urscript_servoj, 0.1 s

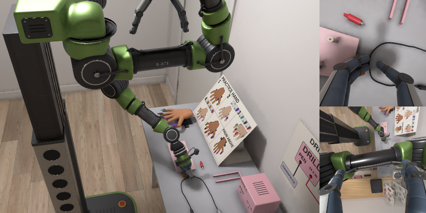R joints -5 81 125 -4 115 2, 277 -199 1628, 0 0 -100, 100 0 0, 126, tips 0 -75 146, 12 74 147, -12 74 147. L joints -39 10 55 51 -25 95, 468 -123 805, 29 -10 -95, 18 -97 16, 14, tips 0 16 145, 12 -16 147, -12 -14 147. Torso joints 808. Base. Camera 88 -982 2021, 19 74 -65, 98 -22 3
servoj([-0.0874, 1.4065, 2.1762, -0.0617, 2.0027, 0.0415]) # right
rq_move(0) # right
set_thumb([0.000, -0.075, 0.146]) # right
set_index([0.012, 0.074, 0.147]) # right
set_middle([-0.012, 0.074, 0.147]) # right
servoj([-0.6857, 0.1776, 0.9529, 0.8946, -0.4331, 1.6658]) # left
rq_move(227) # left
set_thumb([0.000, 0.016, 0.145]) # left
set_index([0.012, -0.016, 0.147]) # left
set_middle([-0.012, -0.014, 0.147]) # left
set_torso([0.808])
set_base([0.000, 0.000, 0.0000])

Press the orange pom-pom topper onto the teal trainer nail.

servoj([-0.6971, 0.1415, 1.0269, 0.8244, -0.4508, 1.7491]) # left
rq_move(220) # left
set_middle([-0.012, -0.021, 0.148]) # left
